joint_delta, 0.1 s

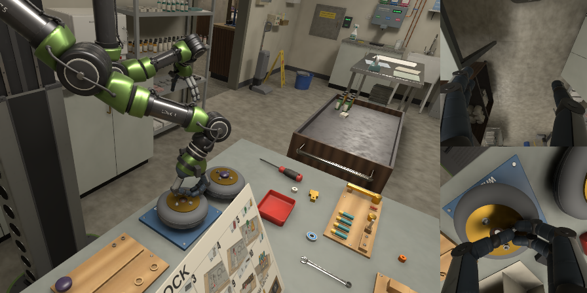R joints -39 40 33 -13 -107 -20, 506 97 75, 3 4 -100, 52 85 5, 0, tips 0 -8 128, 12 10 131, -12 4 129. L joints 63 -8 118 -43 -111 -86, 167 551 193, 4 13 -99, -98 17 -1, 126, tips 0 75 145, 12 -74 147, -12 -74 147. Torso joints 845. Base. Camera 837 -486 648, -35 79 -50, 88 46 12

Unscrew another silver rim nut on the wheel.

R459444596312572179501t500504498i500494497m500500500 L500500501500499500500 B500500500
